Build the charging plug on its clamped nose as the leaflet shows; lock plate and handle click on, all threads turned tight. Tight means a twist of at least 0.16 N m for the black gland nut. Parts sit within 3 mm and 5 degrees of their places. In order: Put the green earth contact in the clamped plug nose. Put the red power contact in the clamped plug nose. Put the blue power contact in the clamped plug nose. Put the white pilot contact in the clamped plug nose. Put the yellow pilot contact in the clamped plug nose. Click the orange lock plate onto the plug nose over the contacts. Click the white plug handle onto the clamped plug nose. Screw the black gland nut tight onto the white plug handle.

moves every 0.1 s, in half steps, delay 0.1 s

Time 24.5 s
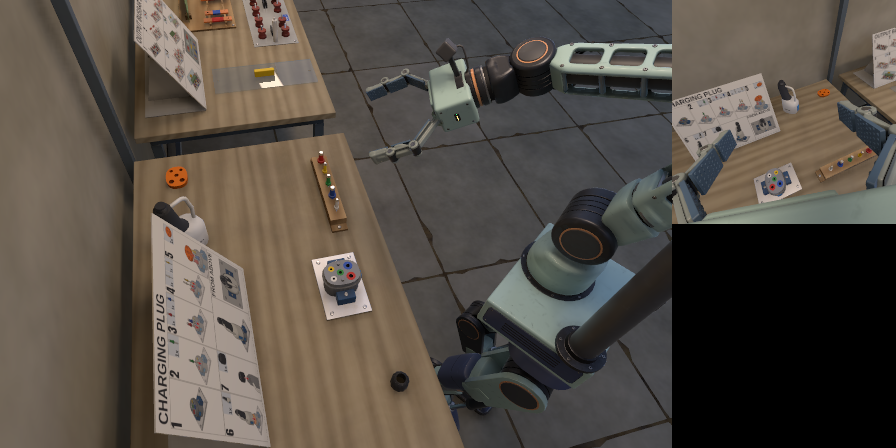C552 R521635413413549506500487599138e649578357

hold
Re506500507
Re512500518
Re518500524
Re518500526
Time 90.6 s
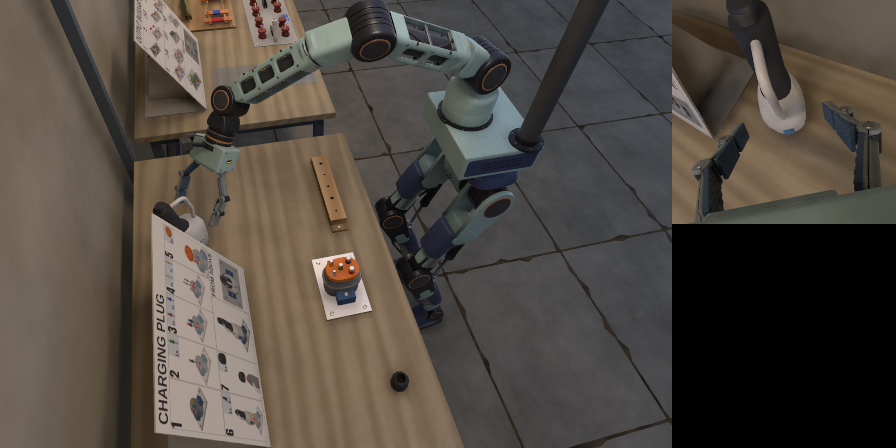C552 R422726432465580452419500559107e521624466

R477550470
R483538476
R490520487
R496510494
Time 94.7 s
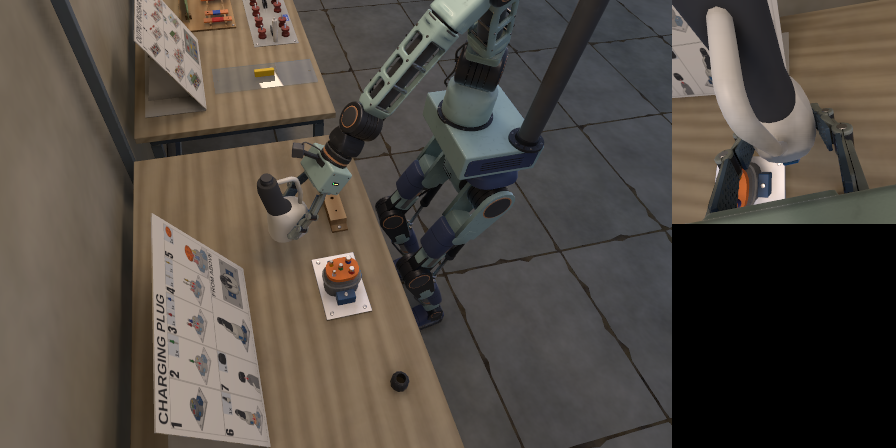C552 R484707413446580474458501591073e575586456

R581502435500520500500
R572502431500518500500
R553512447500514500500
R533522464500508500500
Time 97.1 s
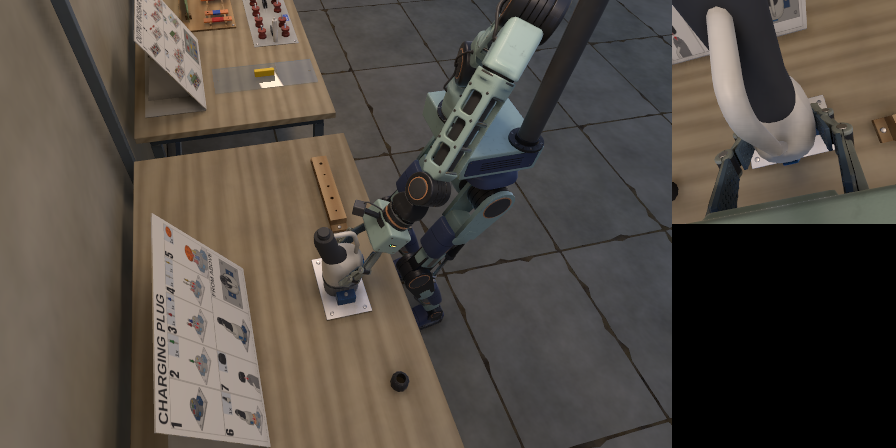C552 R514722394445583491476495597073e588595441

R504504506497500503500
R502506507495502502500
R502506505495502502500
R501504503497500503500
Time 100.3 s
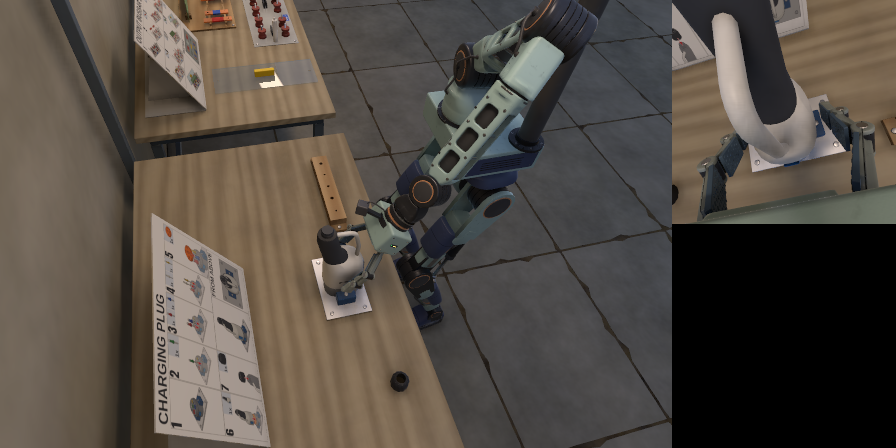C552 R514725394442580486476500597100e598600435

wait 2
R518478505
R537452510
R555430513
R564424508501496503466
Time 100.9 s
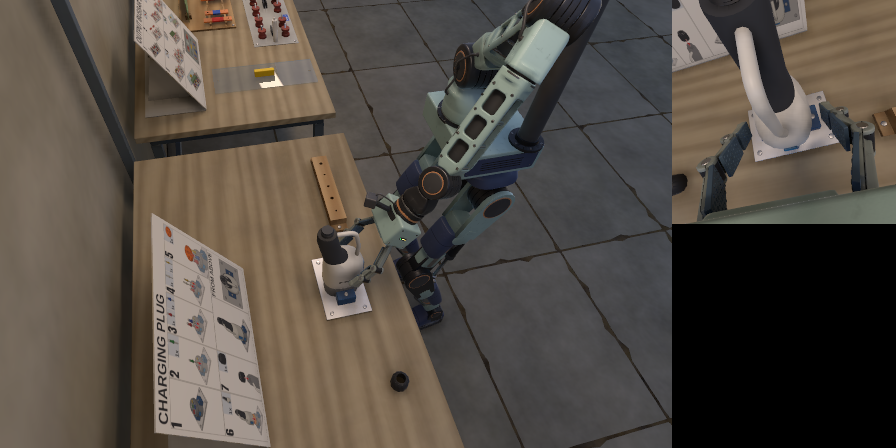C552 R518720395442580486476500597100e599595440

R577436489503484503500
R588456472506472507500
R591476454507464509500e540488529
R593488442507458509500e544498513
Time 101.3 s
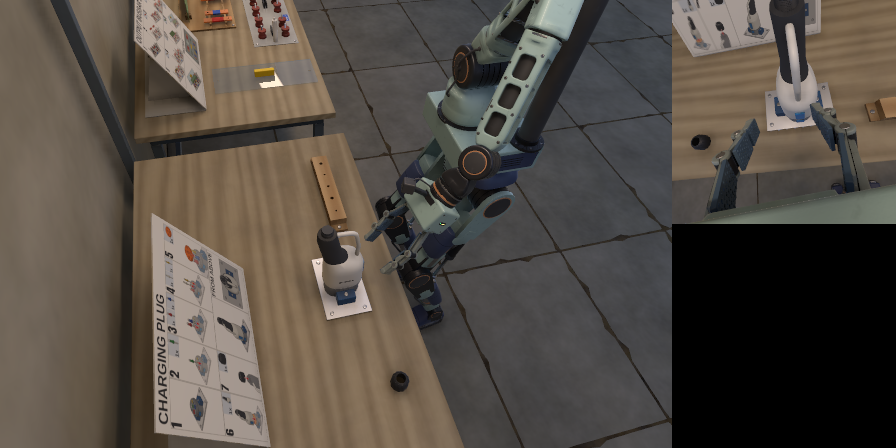C552 R536706392442578479462497592071e603584455

R592492439507454509500
R590494439506454511500
R590494439506452511500
R593496437508450512500
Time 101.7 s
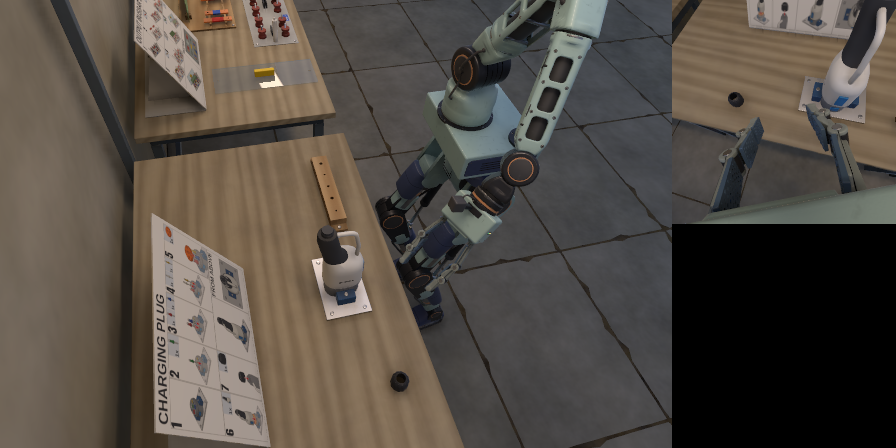C552 R554704380444576465437489577066e612584458

R588496438508450512500
R589496436509448514500e508506495
R590496434509444514500e503506493
R588498433509442516500
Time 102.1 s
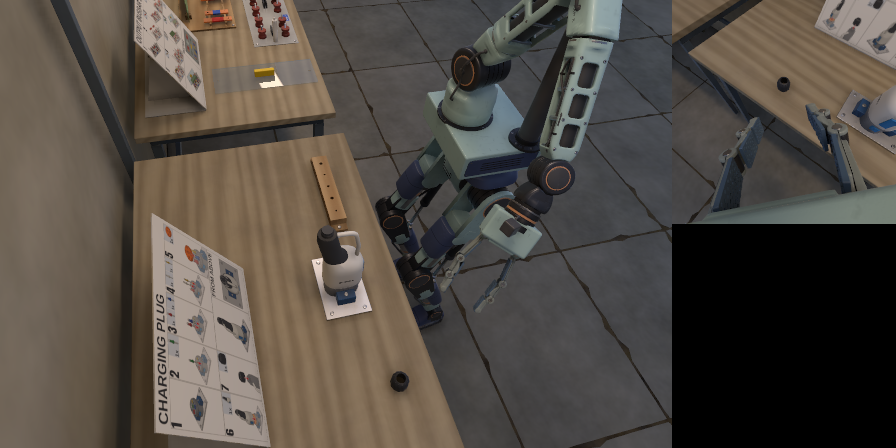C552 R577703365454573449413475542066e616585457

R589502431512436520500
R585504430514432520500
R577504433514430520500
R571506439513430522500e509518478
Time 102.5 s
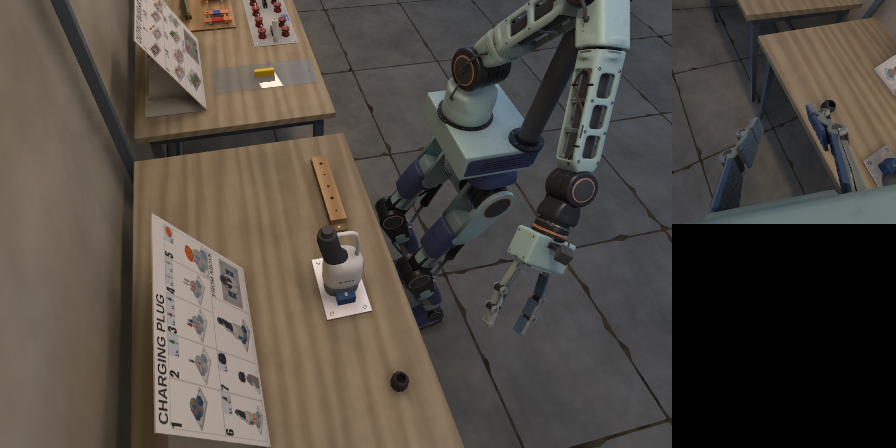C552 R593703352468573439408461502066e618588454

R557508453509442521500
R540506468507456516500
R531504476506462513500e494508487
R531506476508460514500e457504479
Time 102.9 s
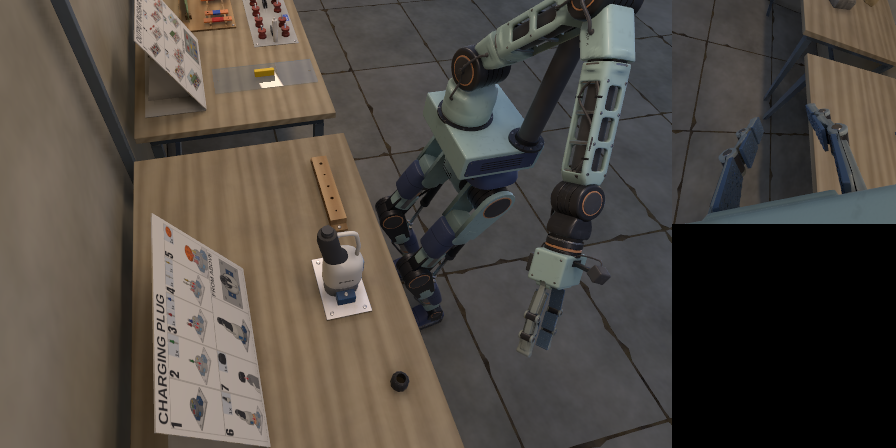C552 R606706341486575435425449457066e620591449

R533512476511452517500e414504469
R533516476511442521500e387510460
R529520479512436524500e375522458
R524522483511434526500
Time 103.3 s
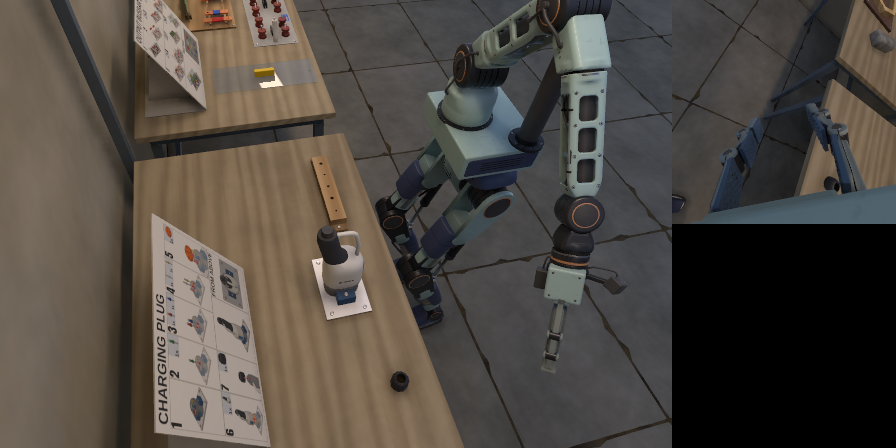C552 R614709336498578438455444430066e604593443

R513522488513434527500
R500524494513432527500
R484524498514430525500
R466526504515430527500
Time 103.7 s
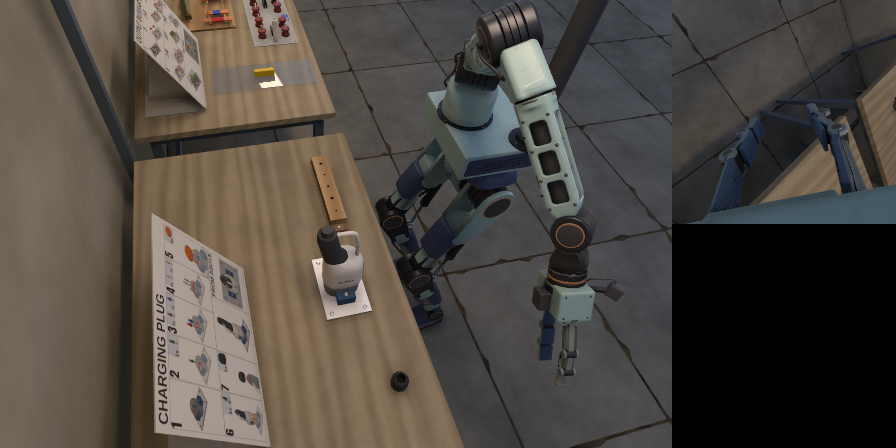C552 R614714334509586449505448414066e578603435

R444526506515432527500
R421526506517434528500
R400524504516440525500
R392520501515448523500
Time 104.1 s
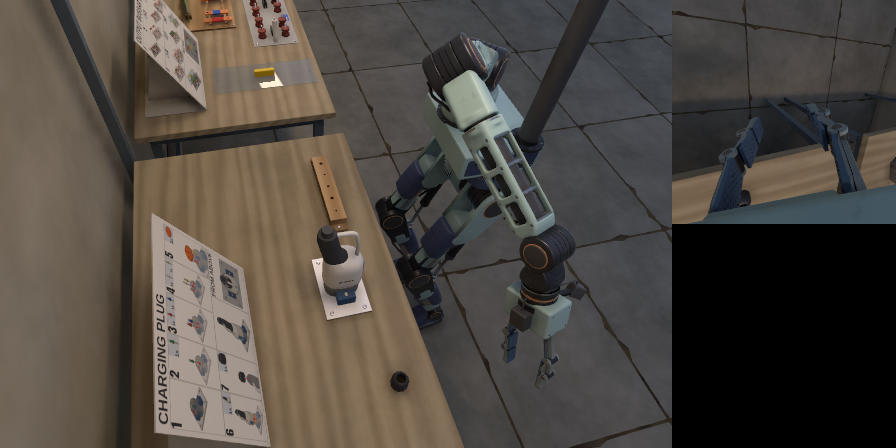C552 R600719335511593466555466424066e558618432

R392516501512456520500
R390512500512462518500
R390510500511466517500
R391510499511468517500e489530496
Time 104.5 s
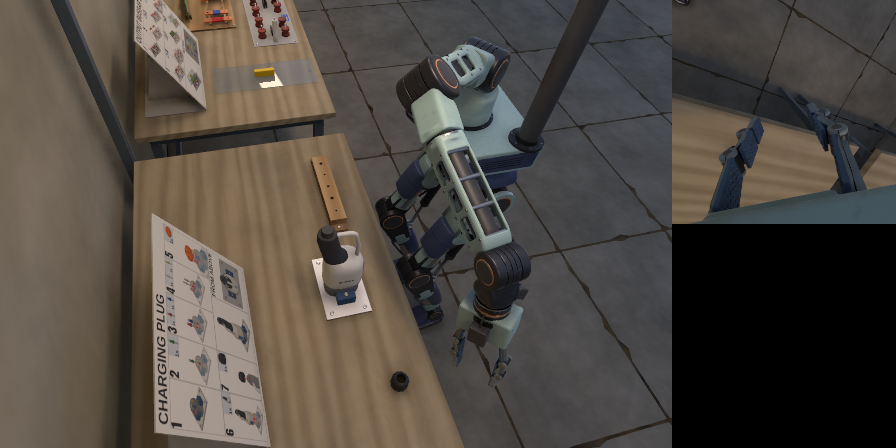C552 R576722336507597479580482443066e548629432

R391510499511470515500e497528492
R391508499511470515500e497532490
R400508498509474514500
R422506497506480513500
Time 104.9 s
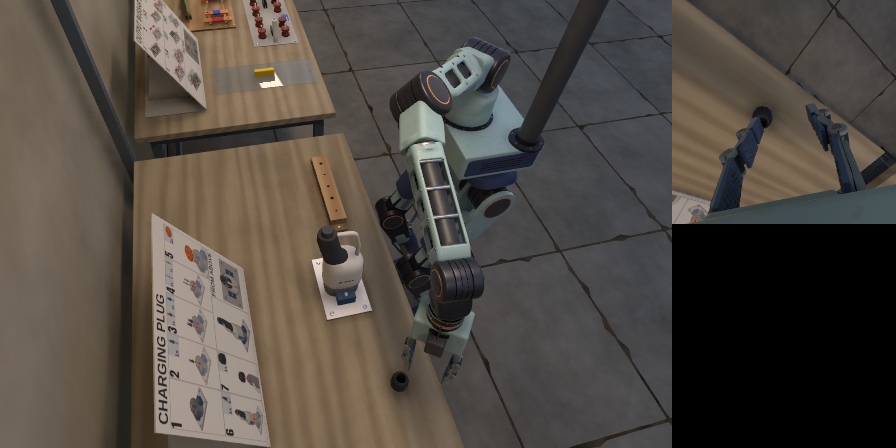C552 R552724336501599488592495462066e546636430

R451504498503486510500
R477502500502492505500
hold
hold
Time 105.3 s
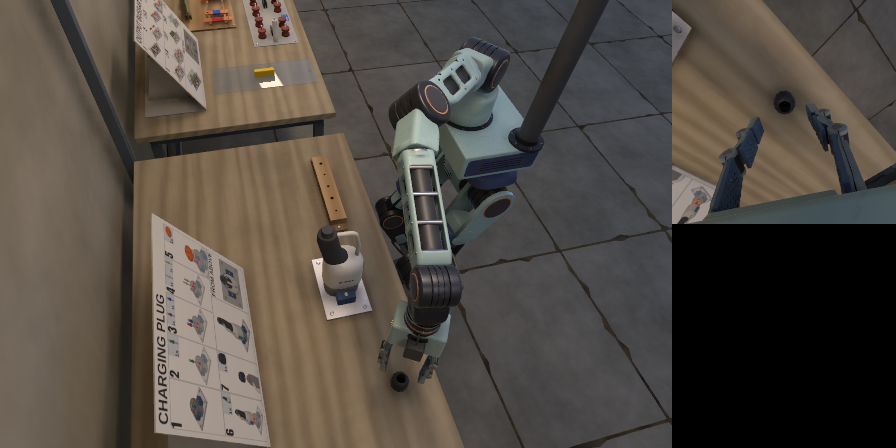C552 R543725336497600490595500470066e546640429

R500498500
hold
hold
R503520499
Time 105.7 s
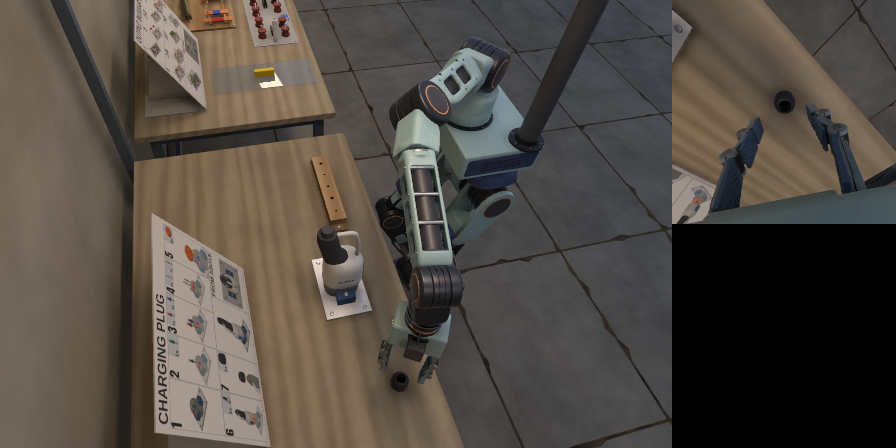C552 R543725336497599490595500470066e547640429

R504538500
R504550500
R502548501498502499500
R502546501
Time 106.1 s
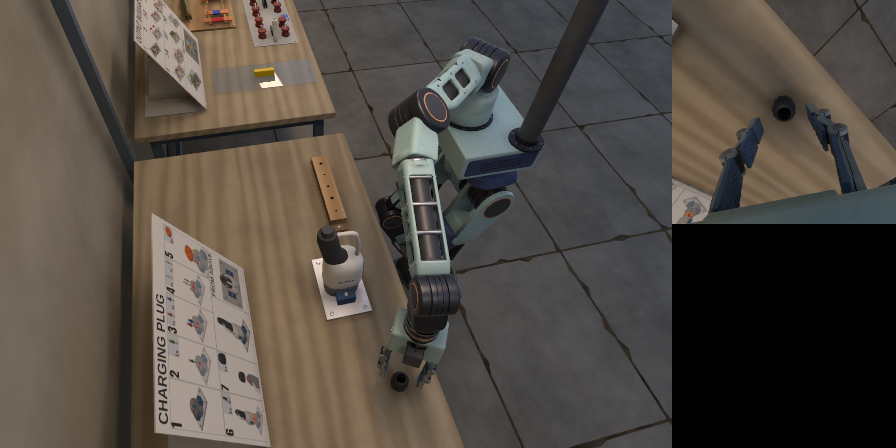C552 R544733335497599491595500470066e546644428

R500538500
R501524498
R500512500
hold
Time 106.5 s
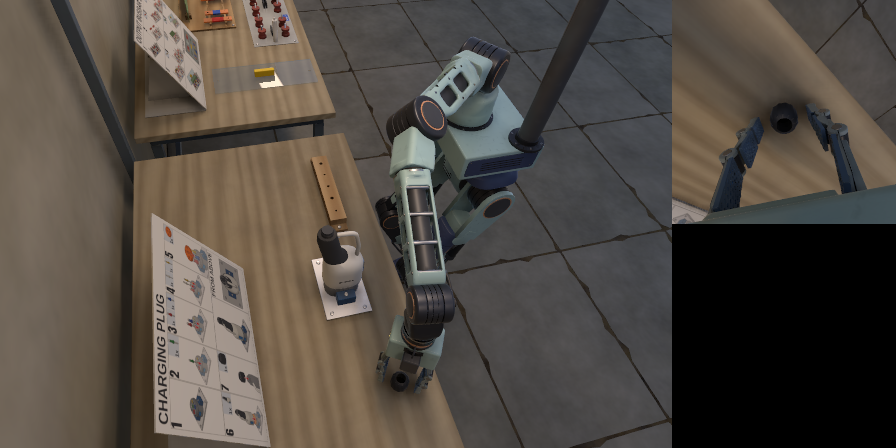C552 R544740335497599490595500469066e546648427

hold
hold
R500500500500500500460
R500500500500500500460
R500500500500500500460
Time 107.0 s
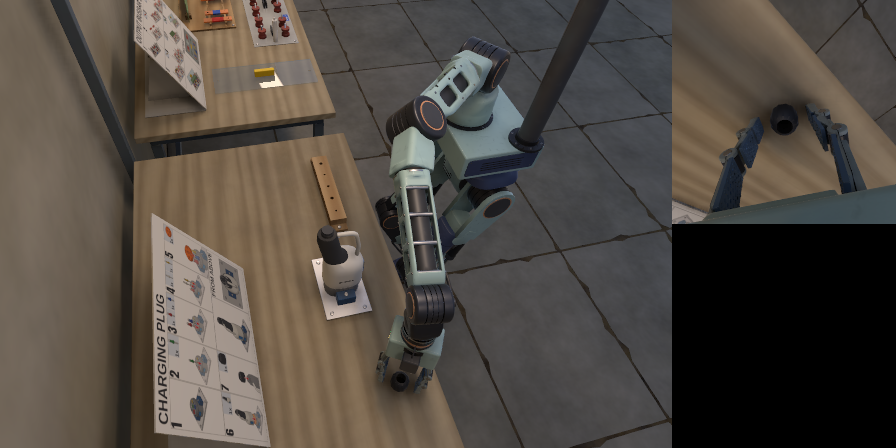C552 R544740336497599490595500469063e546648427

R500500500500500500460
R500500500500500500460
hold
hold
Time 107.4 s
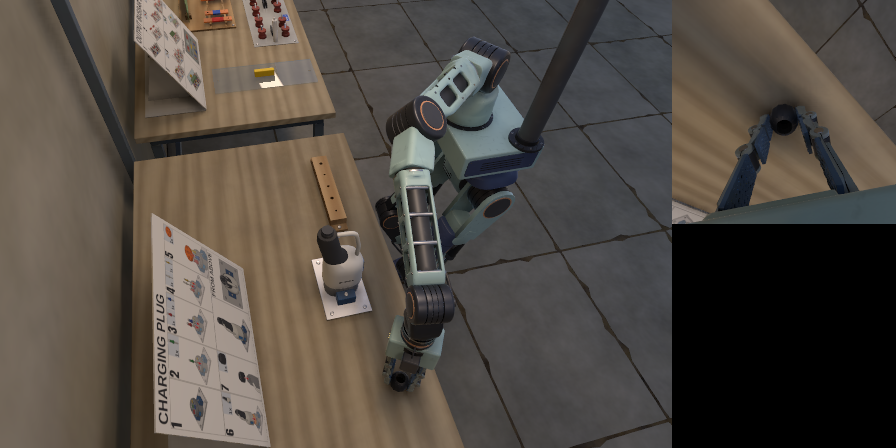C552 R544740336497599490595500469037e546648427

hold
hold
hold
R500472500
R500442500
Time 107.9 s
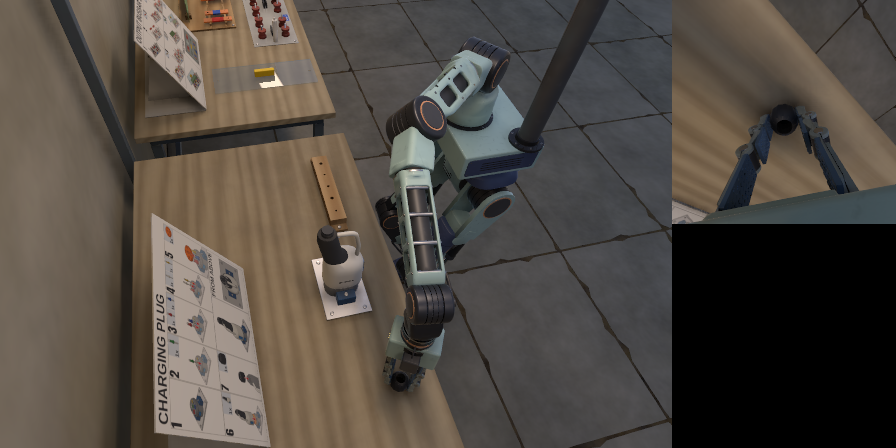C552 R544740336497599490595500469036e546648427

R497412503
R495400507
R488396515
R484398526500502500500
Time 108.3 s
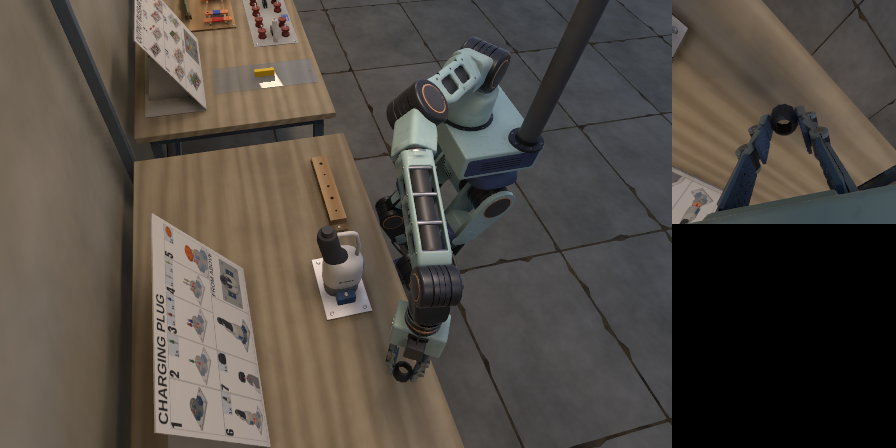C552 R543726336496599489595500469036e545639430

R467414545500506500500
R455428562503508499500e471438559
R448438572503510499500
R448440572501510498500
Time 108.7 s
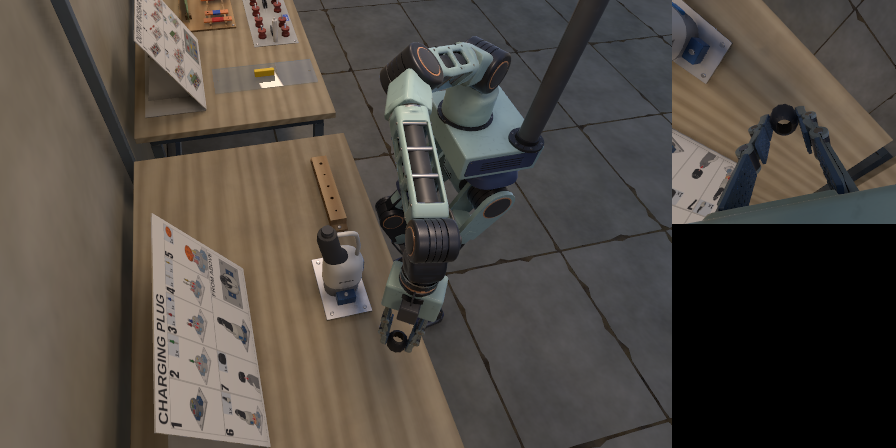C552 R537704345496599489594500466036e540625440

R448440572501508498500
R447440571503508499500
R447440571502508501500
R448442574502508501500
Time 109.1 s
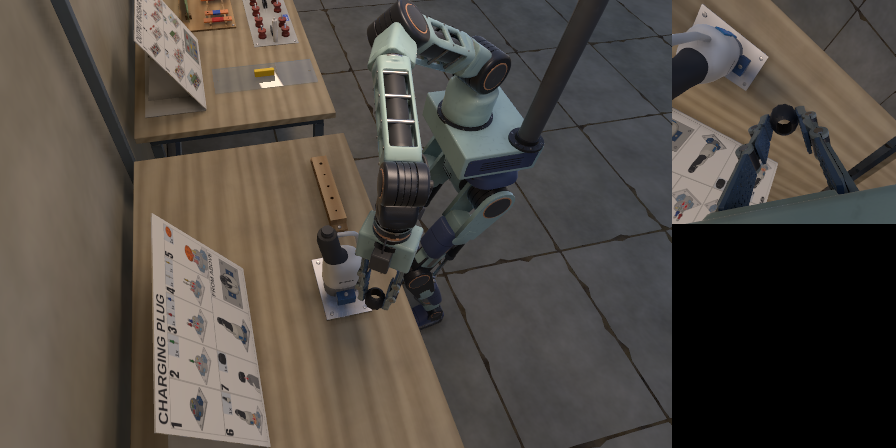C552 R525691361496599489591500460036e534614456

R448440574500508500500
R448444574501508498500
R444454577503508499500
R444472577502506501500e498474561
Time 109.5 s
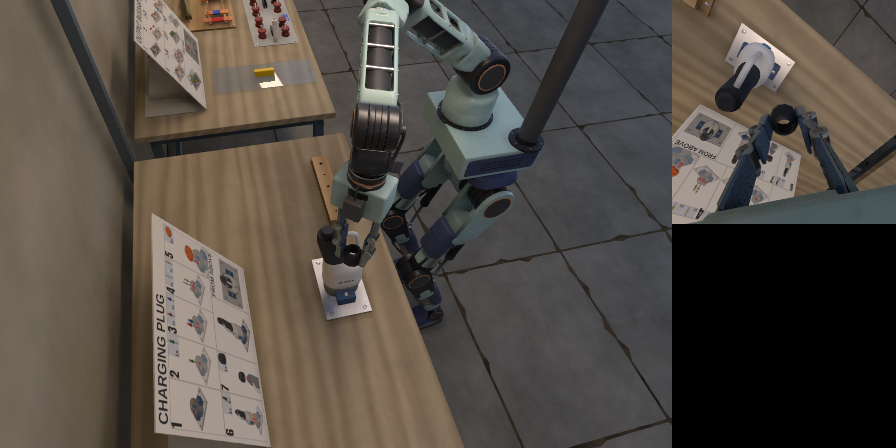C552 R514678378495599489589500454036e532605471

R455496562
R468514543
R483516521e482514519
Re484516509
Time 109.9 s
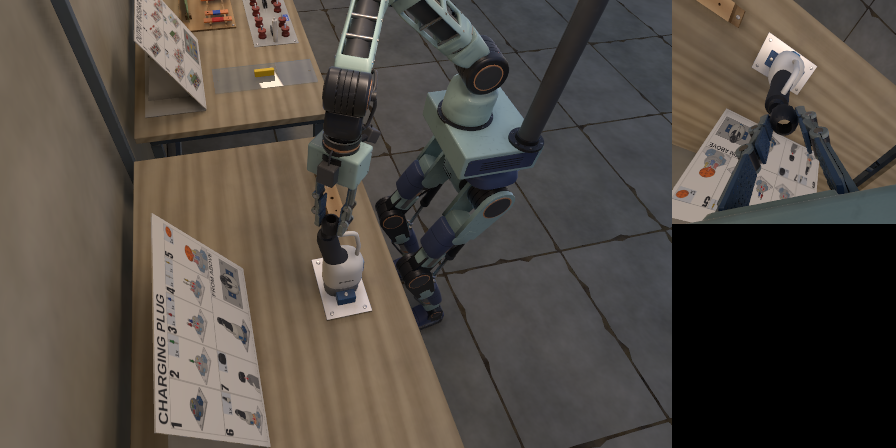C552 R504676391494599490588500452036e531602483

hold
R500500500
hold
hold
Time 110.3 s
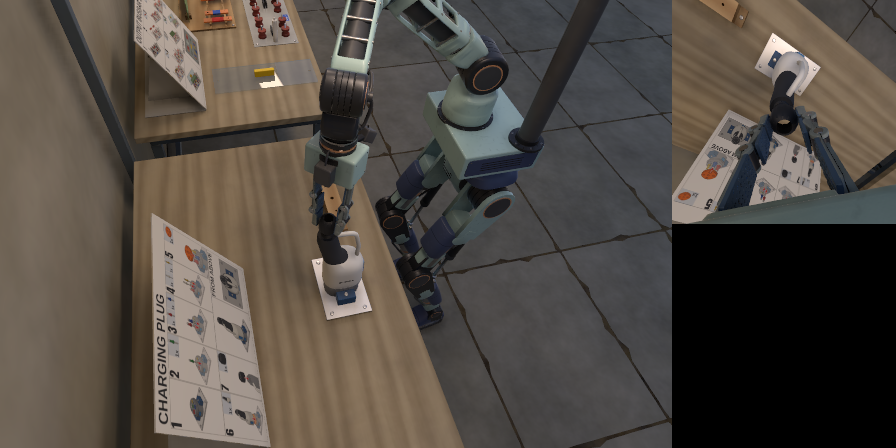C552 R504677392494599490588501452036e528604484

R499506502
R500512504501500498500
R500514504
R499514502
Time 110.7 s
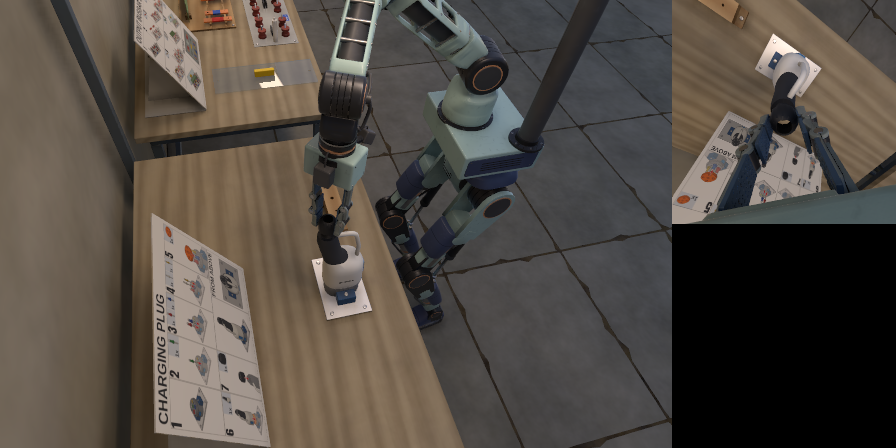C552 R504679393495599491588500452036e528604484

R500514500
R500512500
R500510500
R500510500
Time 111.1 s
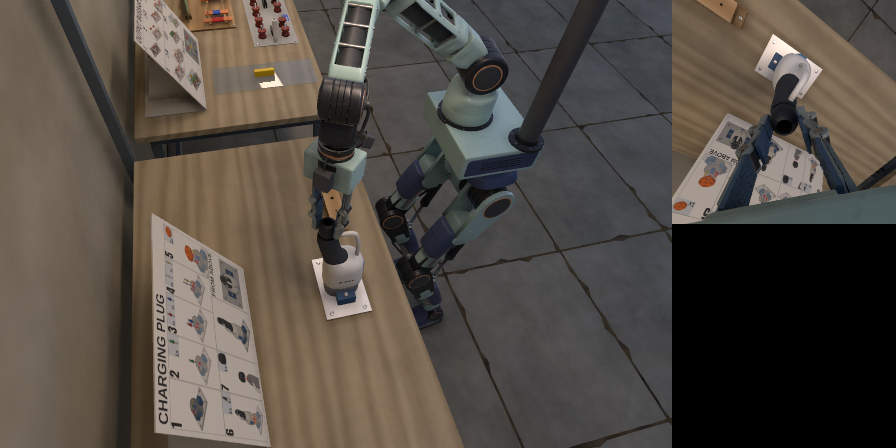C552 R504681393495599491588500452036e527605484

hold
hold
R500506500
R500510500500508500500
R500510500500546500500
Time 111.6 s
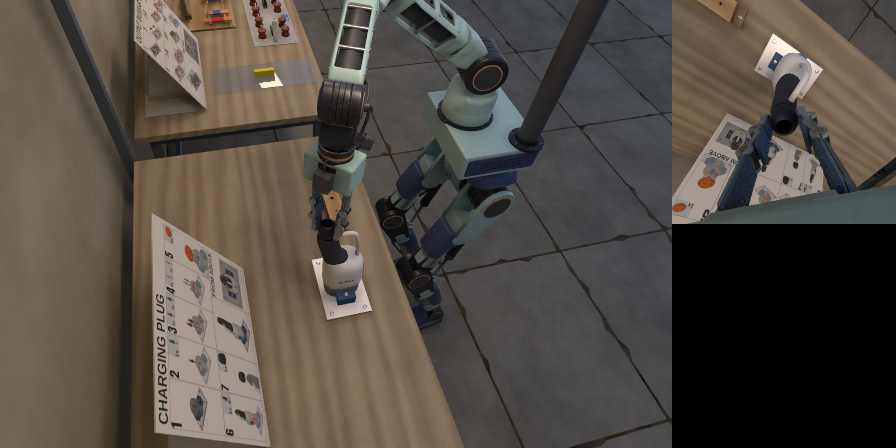C552 R503682393495599491588500452036e527606484

R500510500500588500500
R500510500502610501500
R500510500503614499500
R500510500500612500500
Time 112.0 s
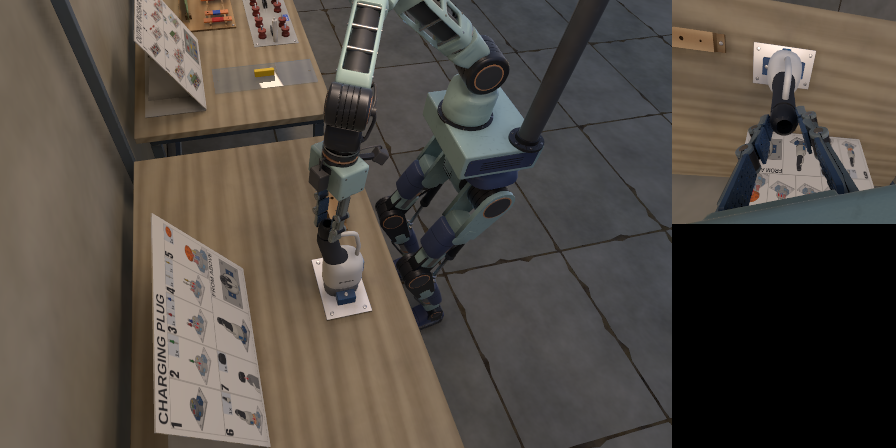C552 R504682392491599493559500419036e531602480

R500510500502612501500
R498510499503614499500
R498510499502614501500
R498510499502612501500
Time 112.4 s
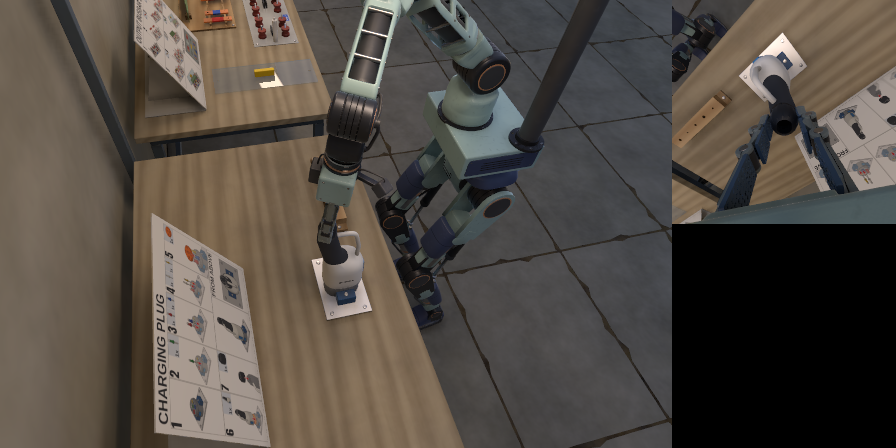C552 R504682392490599502480500402036e537600473

R498510499502614501500e516506463
R497510501503612499500e513506466
R498510499503614499500e499514476
R497510501503614499500e486520486
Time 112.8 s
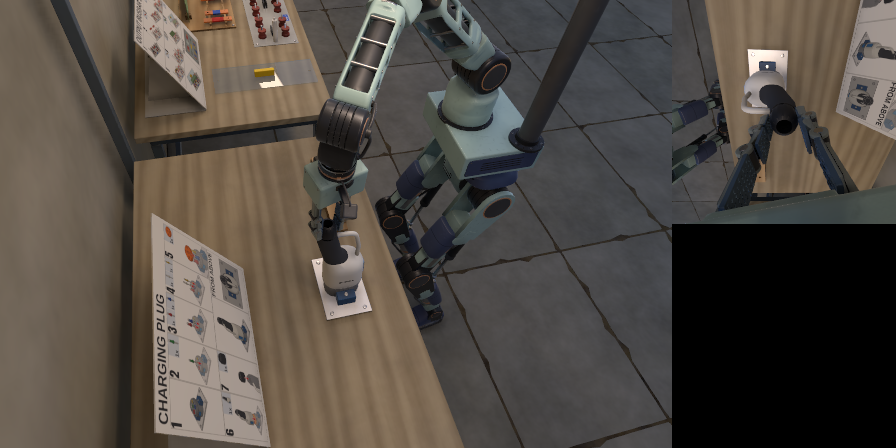C552 R504682392495599509409500458036e540600466

R497510501503612499500e477526498
R497508501503612499500e472526506
R497508501501612498500e473522513
R497508501500612500500e476516518
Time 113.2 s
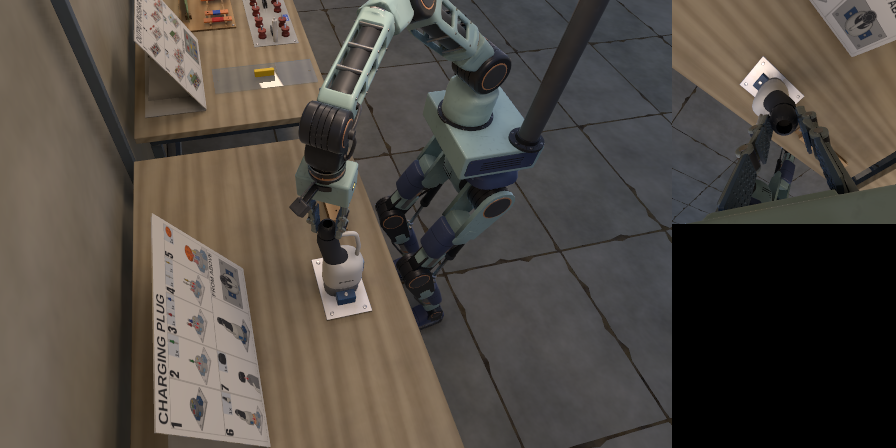C552 R503682392504599510408500539036e536604465

R497508501501612498500e476512523
R499508502501614498500e478506528
R499508502500612500500e486498531
R499508502500612500500e490494531
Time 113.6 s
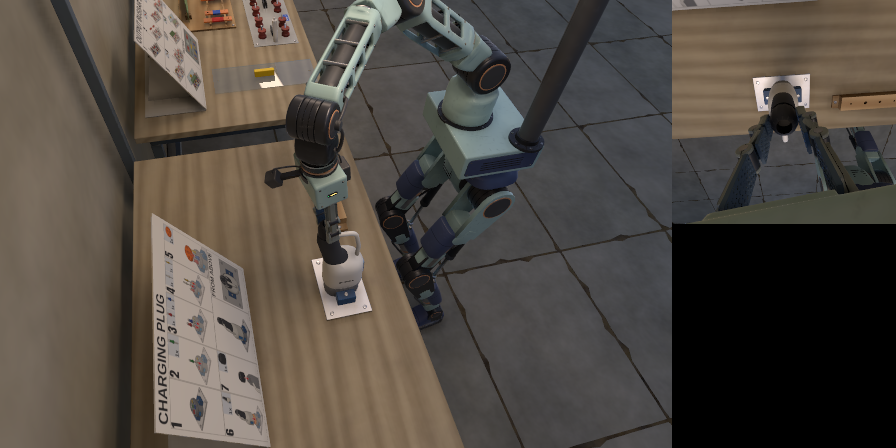C552 R503683392510599504467500594036e532606470

R499508502501614498500e491492533
R499508502501614498500e494490532
R499508502501614498500e504484527
R499508502501612498500e508484524
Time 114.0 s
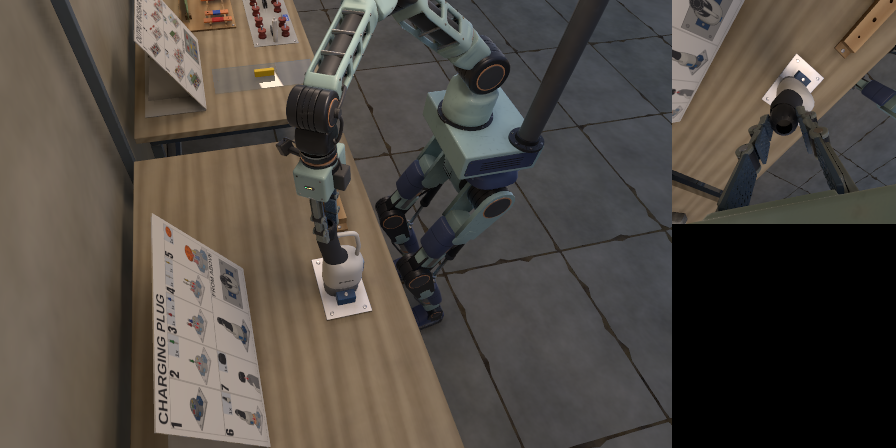C552 R503683392509599495547500588036e531604476

R499508502503612499500e515478517
R500508500503612499500e528468505
R500508500503606499500e536466495
R499506502503566499500e524482494
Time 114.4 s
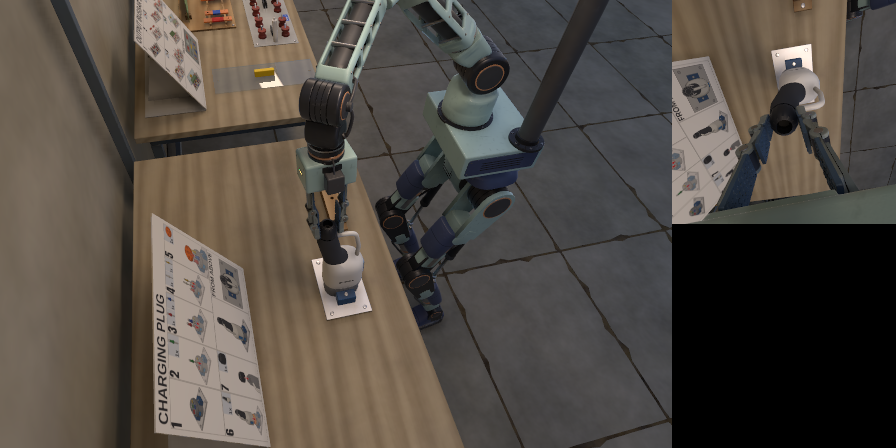C552 R503683393504599489594500534036e535598480

R499506502501526498500
R499506502501506498500
hold
R499506502501500498515
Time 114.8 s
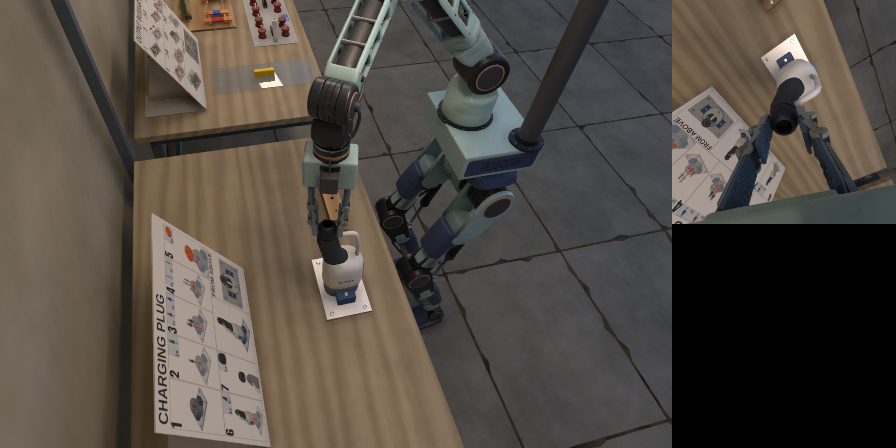C552 R504683393499599489600500495036e538596479

hold
hold
hold
R501500498502492501500
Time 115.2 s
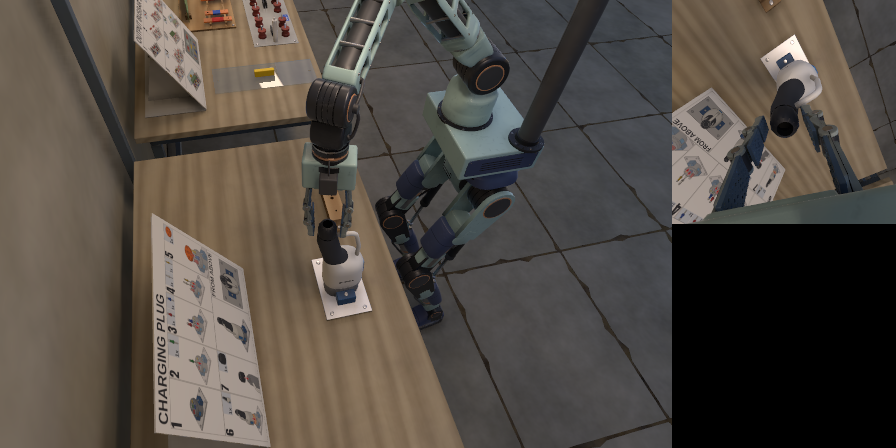C552 R503684393500599489600500495051e538596479

R501500498504454506500
R501498498505412508500
R500498500506394507500
R500498500506390507500
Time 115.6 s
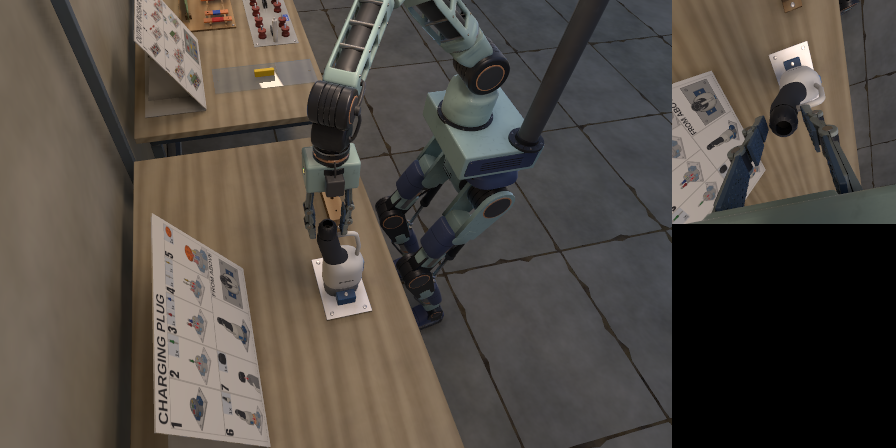C552 R504683392500600492596503528051e536598479

R501498498506390507500
R501498498507388505500
R501498498507388503500
R501500498506388502500
